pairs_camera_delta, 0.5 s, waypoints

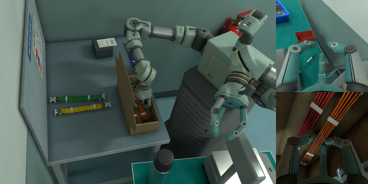R 16 69 1334, -10 65 76, 94 -20 29, 21, tips 0 -27 147, 8 12 142, -9 12 141. L 235 114 702, -39 89 -21, -72 -44 -53, 36, tips 0 26 147, 23 -13 147, -22 -13 147. Base. Camera 1077, 9 -64 -76

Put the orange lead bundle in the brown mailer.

R: position x=+0 y=-2 z=-3 grip=+6 thumb thumb_x=+0 thumb_y=-4 thumb_z=-1 index index_x=+3 index_y=+2 index_z=+0 middle middle_x=-3 middle_y=+2 middle_z=+0 | L: position x=+0 y=+0 z=+0 grip=+1 thumb thumb_x=+0 thumb_y=+0 thumb_z=+0 index index_x=+0 index_y=+0 index_z=+0 middle middle_x=+0 middle_y=+0 middle_z=+0 | base forward=+0 left=+0 turn_left=+0.0
